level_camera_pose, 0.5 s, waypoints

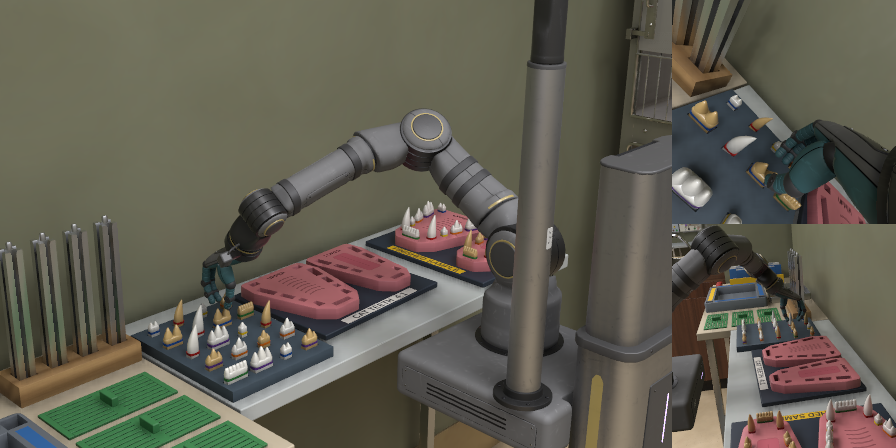R -203 736 1617, 0 100 0, -71 0 70, 24, tips 13 21 105, 18 58 105, 3 57 105. Base. Camera 1605, 0 34 94, 100 0 0
R449684654500600500429500570024t500500500i500500500m500500500 B500500500

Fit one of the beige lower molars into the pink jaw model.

R449692654500600500429500571024m500499500
